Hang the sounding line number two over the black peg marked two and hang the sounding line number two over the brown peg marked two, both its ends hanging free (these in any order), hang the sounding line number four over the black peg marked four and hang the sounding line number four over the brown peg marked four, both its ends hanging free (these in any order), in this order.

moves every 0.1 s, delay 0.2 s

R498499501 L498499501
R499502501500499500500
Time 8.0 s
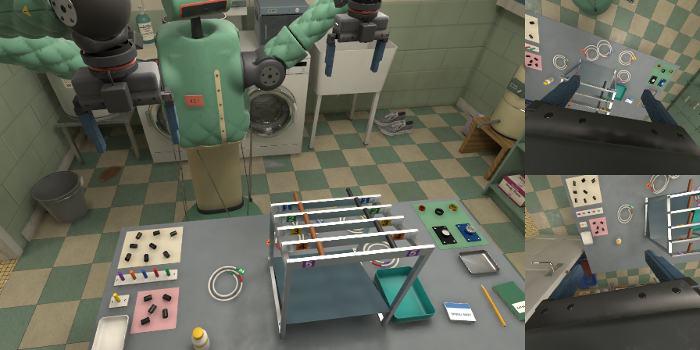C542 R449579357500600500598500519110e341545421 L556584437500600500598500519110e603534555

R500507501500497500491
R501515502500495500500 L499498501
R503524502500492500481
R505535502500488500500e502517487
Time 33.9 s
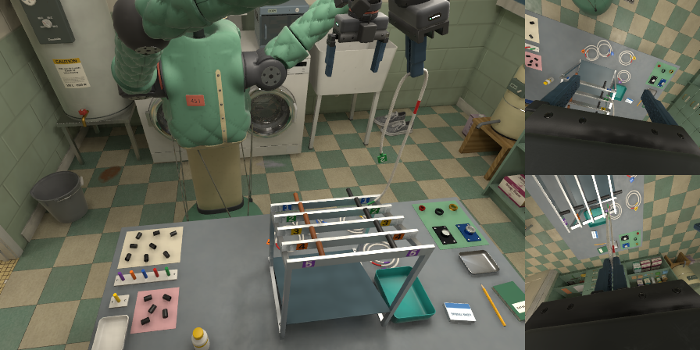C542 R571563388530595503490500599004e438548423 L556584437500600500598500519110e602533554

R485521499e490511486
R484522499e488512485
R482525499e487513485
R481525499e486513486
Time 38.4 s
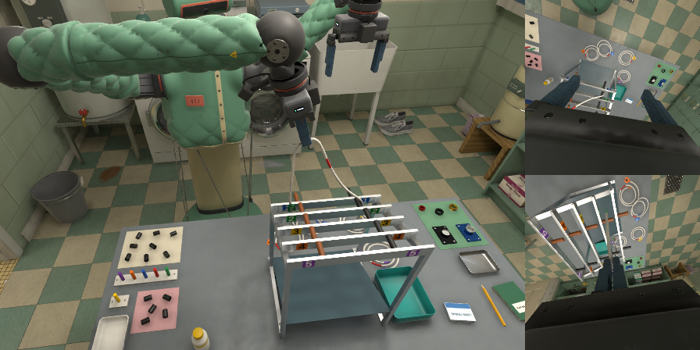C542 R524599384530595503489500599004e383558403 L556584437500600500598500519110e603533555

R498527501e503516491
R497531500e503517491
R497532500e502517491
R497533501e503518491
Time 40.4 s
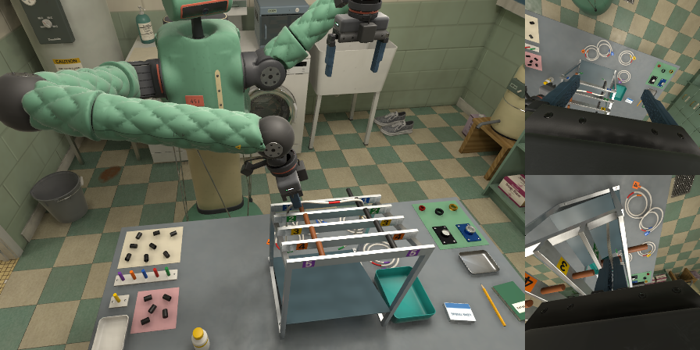C542 R522645383530595503490500599004e381577394 L556584437500600500598500519110e603533555

hold
hold
R498498501500500500510
hold
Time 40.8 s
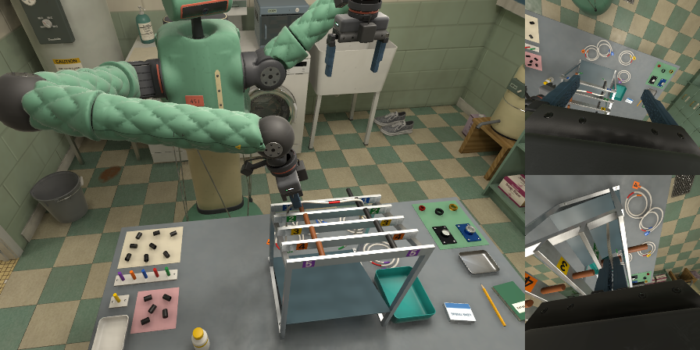C542 R522645383530595503490500599004e381577394 L556584437500600500598500519110e603533555

hold
hold
hold
R498495501
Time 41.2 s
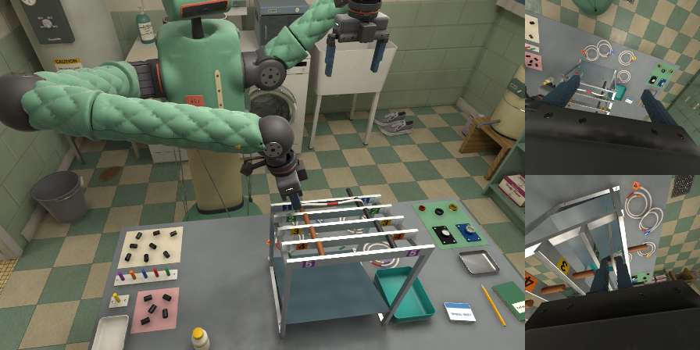C542 R522645383530595503490500599014e381576394 L556584437500600500598500519110e603533555

R497491501
R494484500
R492476500e497495502
R490471500e496492503
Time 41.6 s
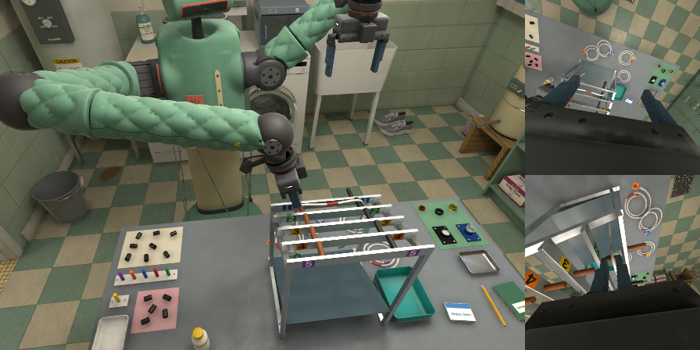C542 R522643383529596503490500599014e380576395 L556584437500600500598500519110e603533555

R489471500e495493503
R492476500e498496502
R495484501e501499501
R497492501e503502499
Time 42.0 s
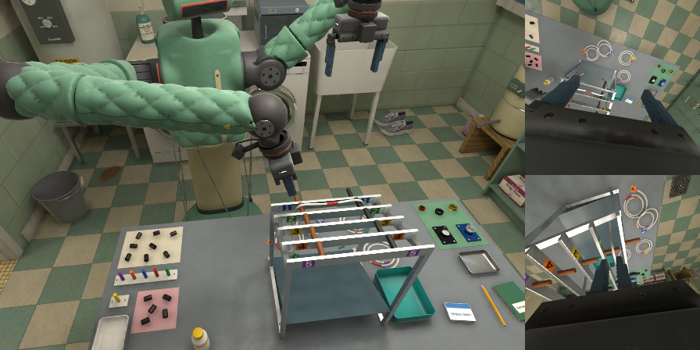C542 R518631383530595503490500599014e376571397 L556584437500600500598500519110e603533555

Re504503498
hold
hold
R498498501 L498498502
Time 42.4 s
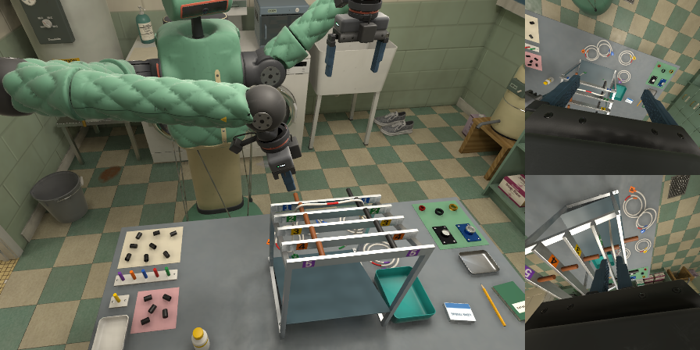C542 R517628383530595503490500599014e375570397 L556584437500600500598500519110e603533555

hold
R499500504
R499503508500499500500
R498509515499497501500
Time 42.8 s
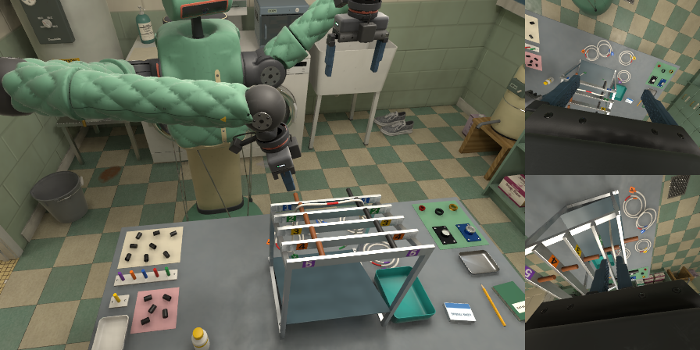C542 R517628383530595503490500599014e375570397 L556583437500600500598500519110e603533555

R498514523498496502497
R499519532498495503500e512501499
R499524539498493504500e515501499
R498527544498492505500e517501499
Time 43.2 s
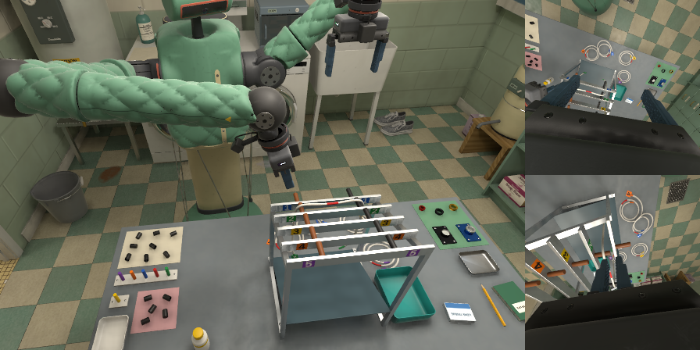C542 R517634391527596503485502599011e376570397 L556584437500600500598500519110e603533555

R498528545498492505500e519503498
R498529546498492505500e522503498
R498530545498492505500e524503498
R498531540498492504503e526506498
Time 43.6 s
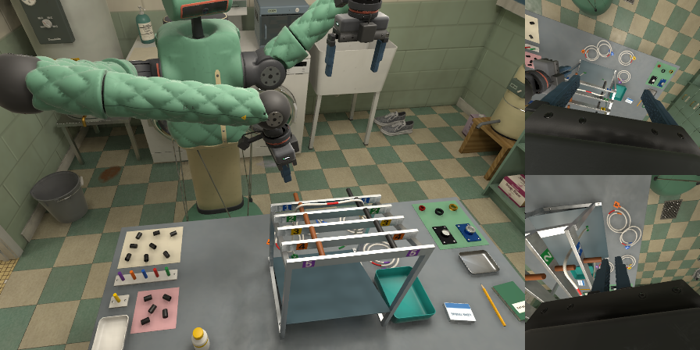C542 R517647410520598502473503596011e381569398 L556583437500600500598500519110e603533555

R498535535498492504500e527510497
R498538525499492505500e527516495
R498543517499492505494e527521493
R498548508499492505500e525525492
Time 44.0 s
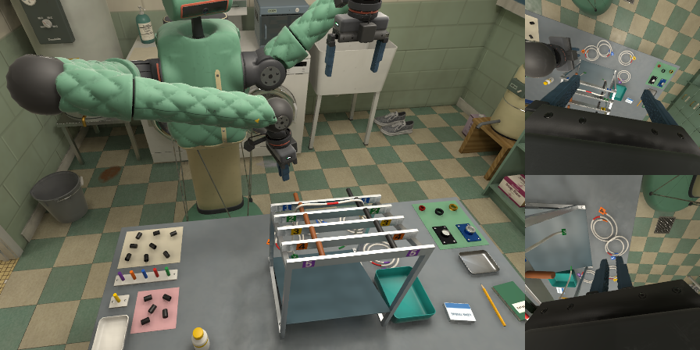C542 R517662426513599501461504592014e391569397 L556584437500600500598500519110e603533555

R498551501499492505500e525529492
R498551498499492504500e522531492
R498549497499493503500e521531493
R498548496499495503500e519532493
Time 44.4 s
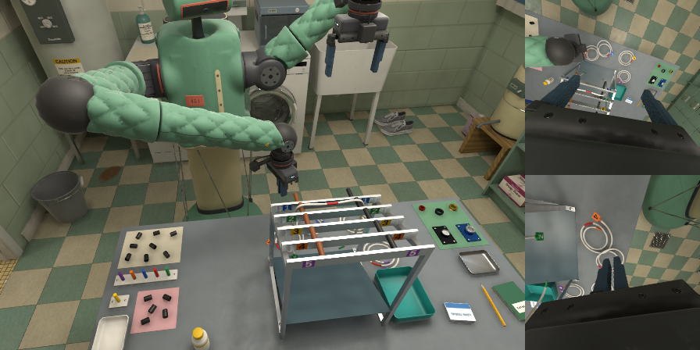C542 R517684428505600501450501587006e402578395 L556584437500600500598500519110e602533555

R499545496499496502500e518531494
R499539496e515526496
R499529496e510522497
R499520498500500500500
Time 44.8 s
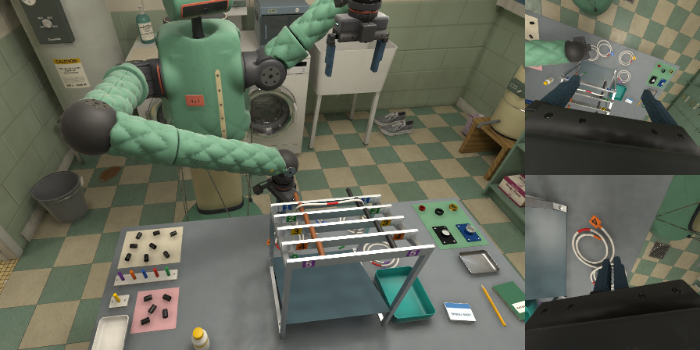C542 R517705426501600500444500583006e409590392 L556583437500600500598500519110e602533555

R499511499
R499505500
hold
hold
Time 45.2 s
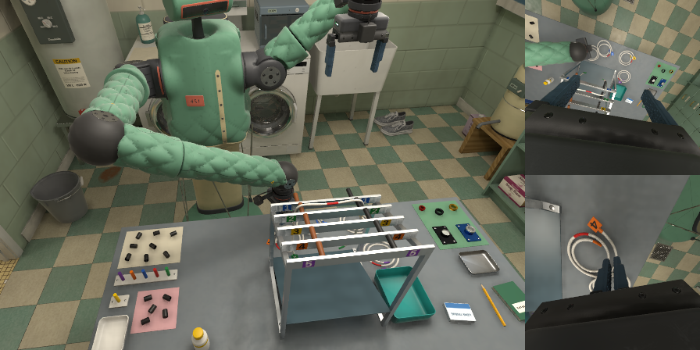C542 R517714425500600501444500583006e412597391 L556583437500600500598500519110e602533555

R500503500
R500509500
R500514500499500500500
R500517500
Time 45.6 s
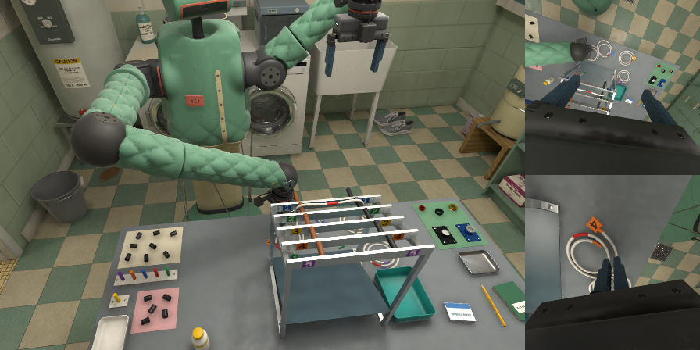C542 R517715425500600501444500583006e412598391 L556584437500600500598500519110e602533555

R500515501
R499511501e507510500
R498507501
R499504501
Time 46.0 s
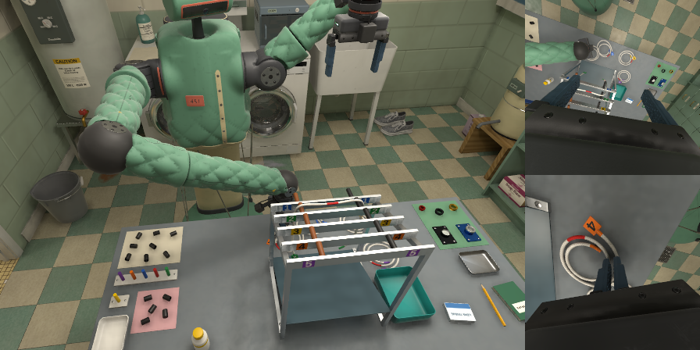C542 R517723425500600500444500583006e414602390 L556584437500600500598500519110e602533555

hold
R499500500500500500517
hold
hold
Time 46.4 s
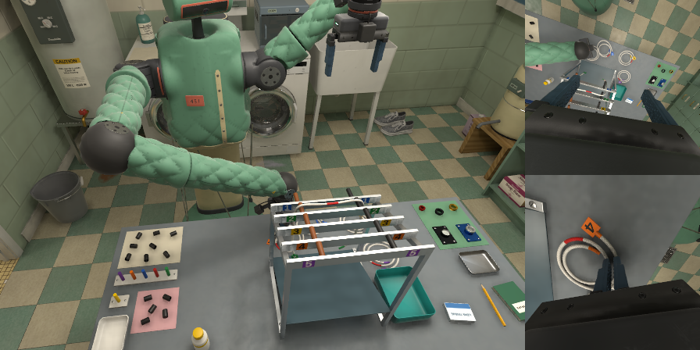C542 R517724425500600500444500583006e415603390 L556583437500600500598500519110e602533555

hold
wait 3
R500497501
R500494500
R504494494
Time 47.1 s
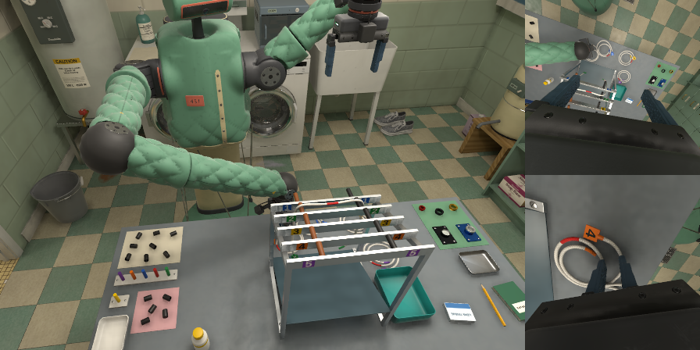C542 R517724425500600500444500583023e415603390 L556584437500600500598500519110e602533555

R507497490
R505501492
R501504497
R500504499
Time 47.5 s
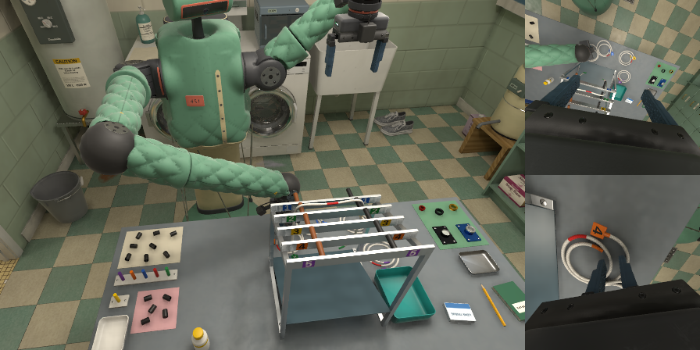C542 R519723422500600500444500583023e415603390 L556583437500600500598500519110e602533555

R499504500
R499502501
hold
hold
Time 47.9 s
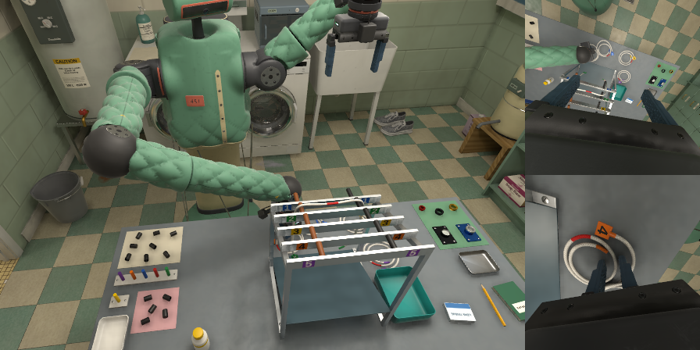C542 R520725421500600500444500583023e416605390 L556584437500600500598500519110e602533555

R499498501500500500477
hold
hold
hold
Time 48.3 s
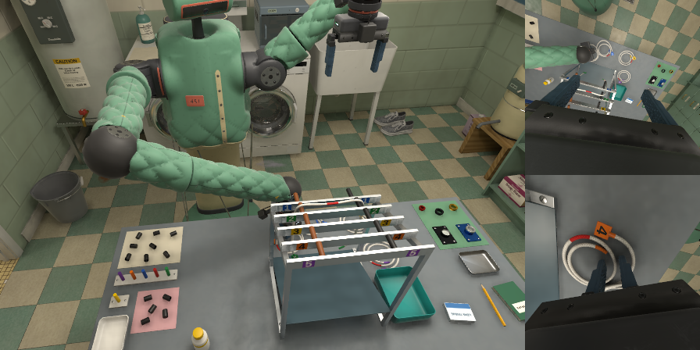C542 R520725421500600500444500583017e416605390 L556584437500600500598500519110e602533555

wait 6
R498497501
R496494501500501500500
R494489502500501499500e497495500
R492486503500501499500
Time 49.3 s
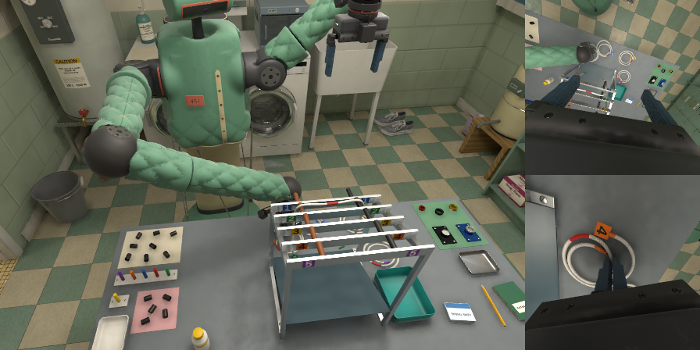C542 R520725421500600500444500583004e416605390 L556584437500600500598500519110e602533555

R490481503500501499500
R489477503500502499500
R488471503500503499500e485485500
R488467504500502499500e484482501
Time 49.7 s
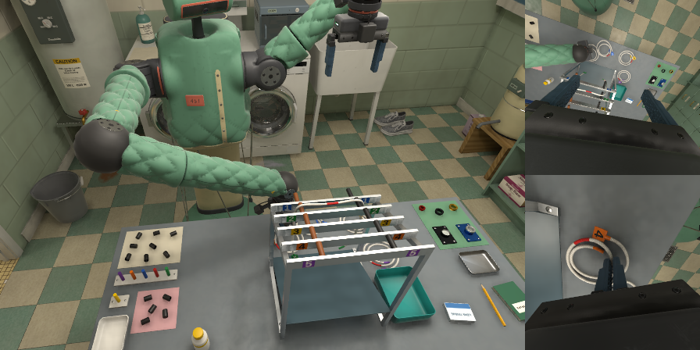C542 R517720422501600500445501584004e412601390 L556584437500600500598500519110e602533555

R489462504501503498500e482480502
R489458505501503498500
R489452504501503498500
R489450503501504498500e477478505
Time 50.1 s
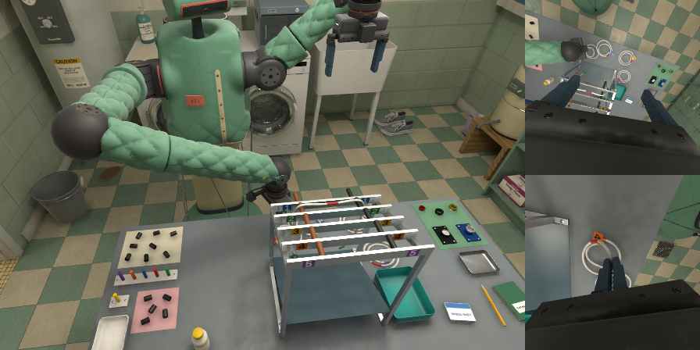C542 R512706423504600500449502586004e403591391 L556584437500600500598500519110e603533555

R491448502501504498500e479474507
R494446502500504498500
R496446503500504498500
R497447502501504498500e483482507
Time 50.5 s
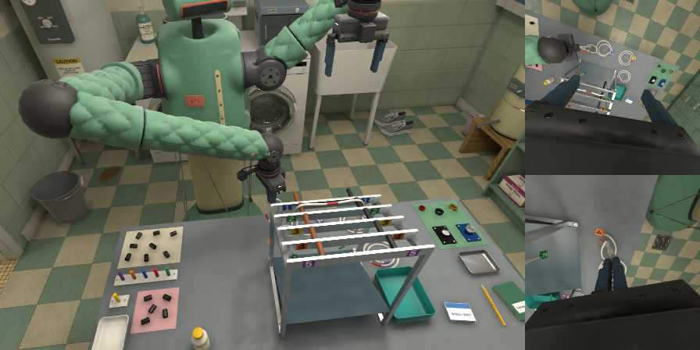C542 R508684424507600501454503589004e392578394 L556584437500600500598500519110e603533555

R499445500501504497500e484482508
R499443500501504497500e485481509
R499445501501504498500e488482509
R499446501501504498500e489483509
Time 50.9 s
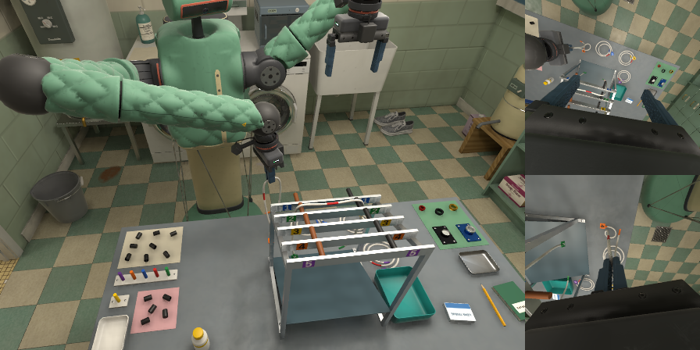C542 R507660425511599501459504591004e383568398 L556584437500600500598500519110e603533555

R500445501501504497500e490484510
R499445501501503497500e490484510
R499445501501503498500e492485509
R499445501501504498500e494485509
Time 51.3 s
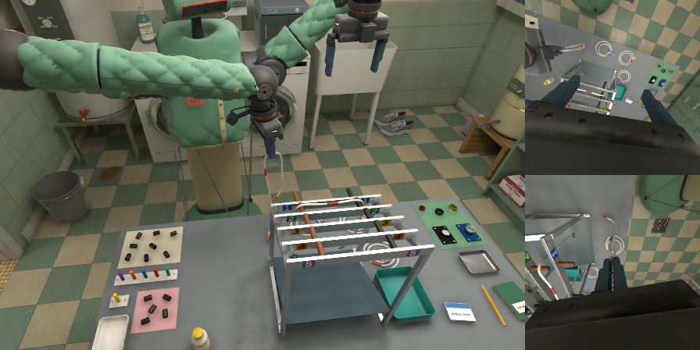C542 R507636425515599501465504594004e377558403 L556584437500600500598500519110e603533555

R499446501501504498500e495486510
R499445501501504498500e496487510
R499444501501504497500e497487510
R499445501501504497500e498486510
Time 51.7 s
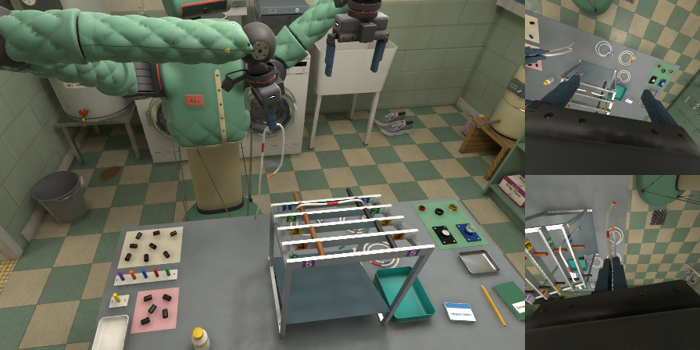C542 R507612425518598502471504596004e372550409 L556584437500600500598500519110e603533555

R499444501501504498500e500486510
R499446501501504498500e502487510
R499445501501504497500e503487510
R499445501501504497500e504487510
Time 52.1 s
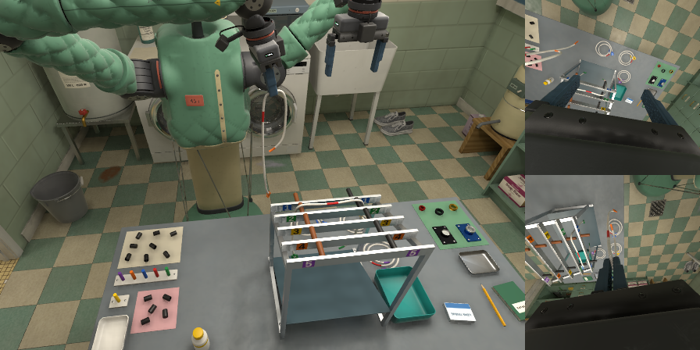C542 R507588425522598502477503597004e370542415 L556583437500600500598500519110e603533555

R499446500501503498500e507488510
R499448498501503498500e509489509
R501454494501503498500e510491507
R502459489501503498500e512493505
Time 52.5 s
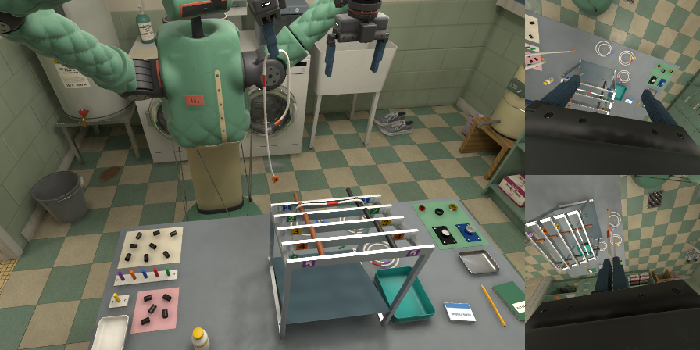C542 R508564425525597502482502598004e370535421 L556584437500600500598500519110e603533555

R502463485501503498500e514496503
R503468481e516498501
R504473477500502499500e518499498
R505478473500502499500e519501496
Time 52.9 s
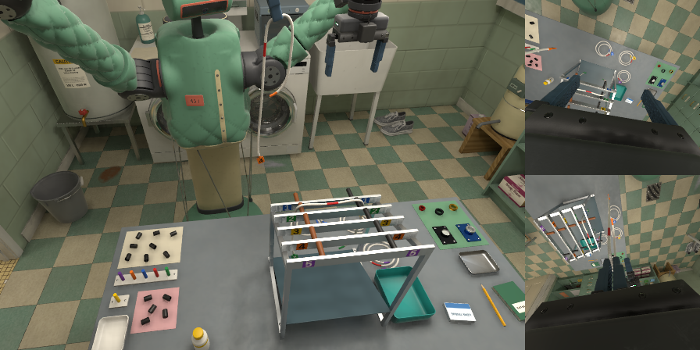C542 R509546420528596503487501599004e373531424 L556584437500600500598500519110e603533555

R506484468e521504495
R507488464500501499500e524507493
R509493460e526510491
R509497457e528511490
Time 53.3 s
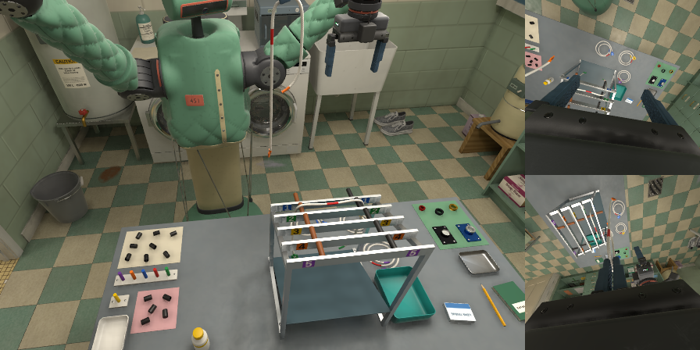C542 R512536407529596503489500599004e379531424 L556584437500600500598500519110e603533555

R509498455e531511490
R509498455e533512491
R508499459e534512493
R507499461e535512494
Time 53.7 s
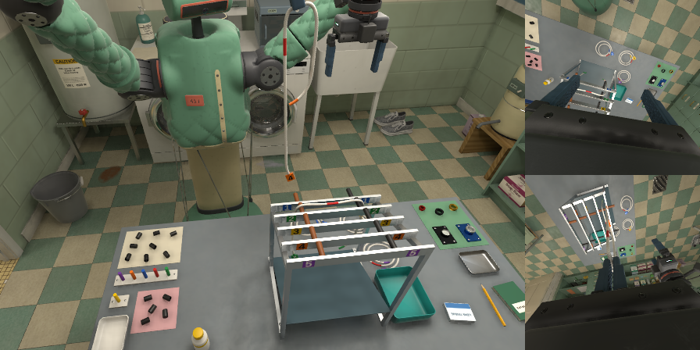C542 R516534388530595504490499599004e389534421 L556584437500600500598500519110e603533555

R507499467e534511495
R506498470e534511497
R504498474e533511498
R503499479e531510499
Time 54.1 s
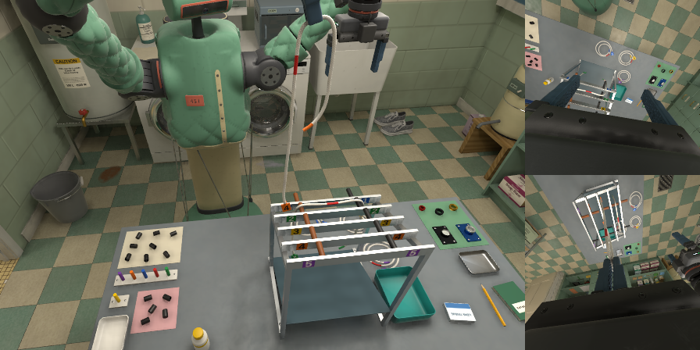C542 R520535370530595504490499599004e401538419 L556583437500600500598500519110e603533555

R502499483
R502499487
R501499492
R499499496
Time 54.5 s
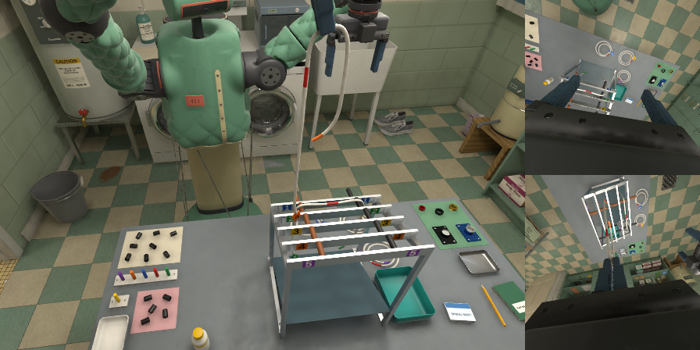C542 R522534359530595503490500599004e410540418 L556584437500600500598500519110e603533555

hold
R498498501
hold
hold
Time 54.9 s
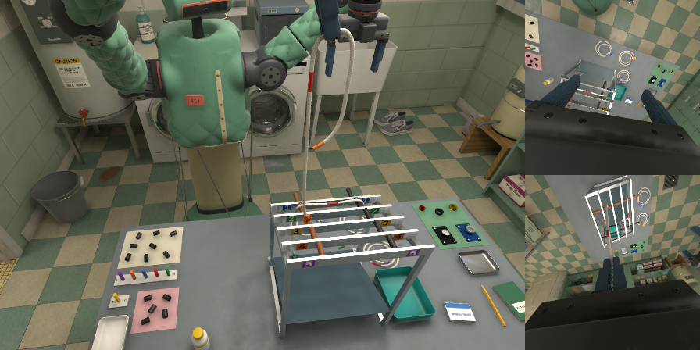C542 R523535356530595503490500599004e413541418 L556584437500600500598500519110e603533555

hold
hold
R497499502
hold
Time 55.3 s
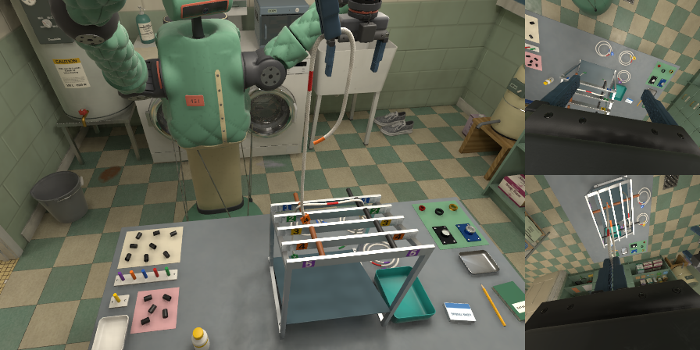C542 R523534356530595503490500599004e414541418 L556584437500600500598500519110e603533555

R497499502
hold
hold
hold
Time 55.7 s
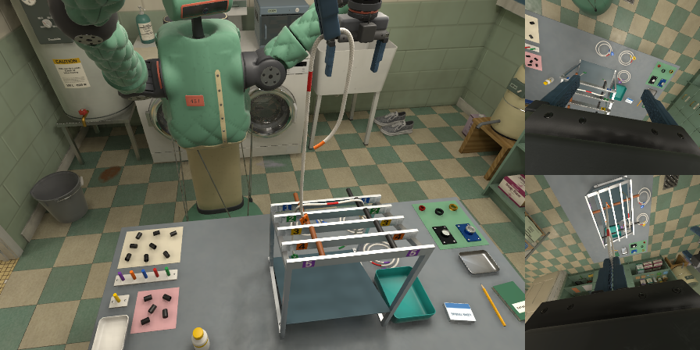C542 R523535357530595503490500599004e413541418 L556584437500600500598500519110e603533555

hold
hold
hold
hold
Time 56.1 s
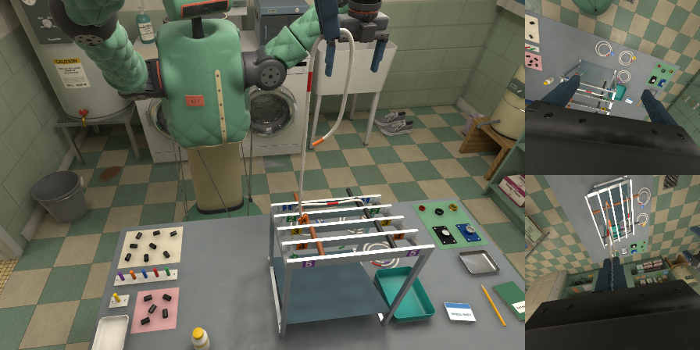C542 R523535357530595503490500599004e413541418 L556584437500600500598500519110e603533555

hold
hold
hold
hold
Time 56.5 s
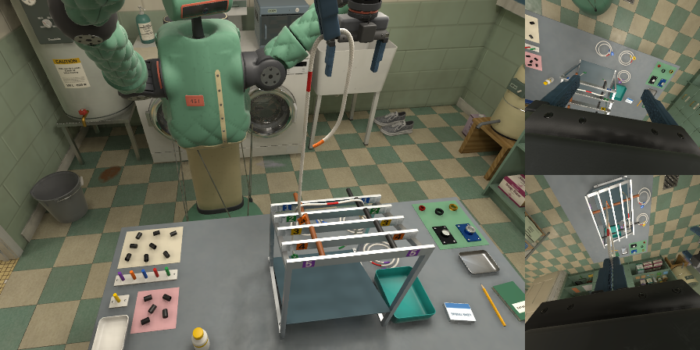C542 R523535357530595503490500599004e413541418 L556584437500600500598500519110e603533555

hold
hold
hold
hold
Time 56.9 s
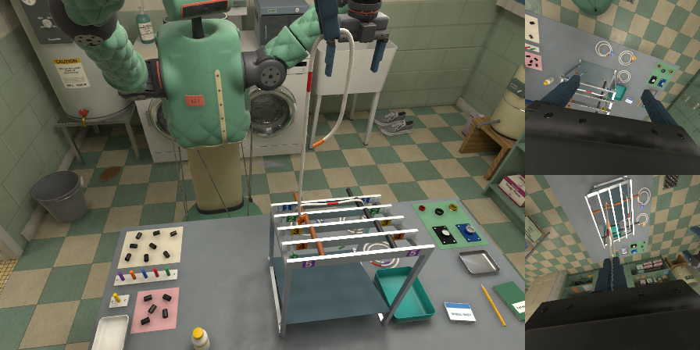C542 R523535357530595503490500599004e413541418 L556584437500600500598500519110e603533555

hold
hold
hold
hold
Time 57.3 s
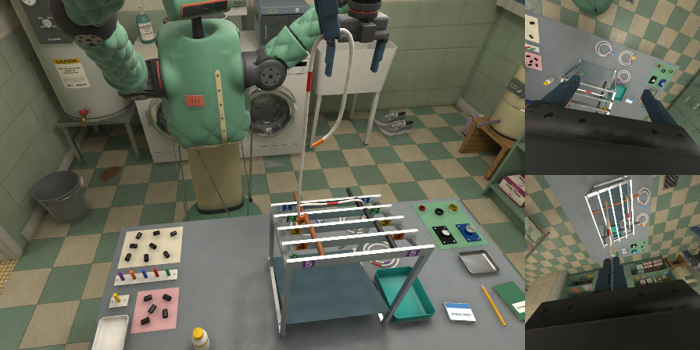C542 R523535357530595503490500599004e413541418 L556584437500600500598500519110e603533555

hold
hold
hold
hold
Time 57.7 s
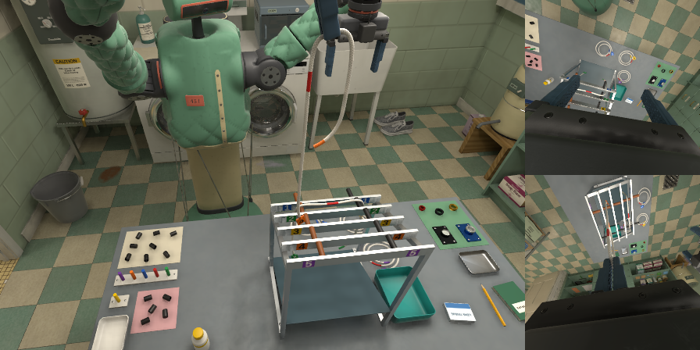C542 R523535357530595503490500599004e413541418 L556584437500600500598500519110e603533555

hold
hold
hold
R498499501
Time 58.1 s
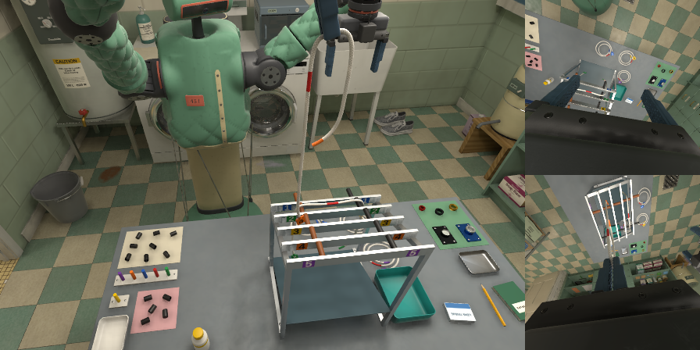C542 R523535357530595503490500599004e413541418 L556584437500600500598500519110e603533555

R498501500
R498504500
R498507500
R497511499
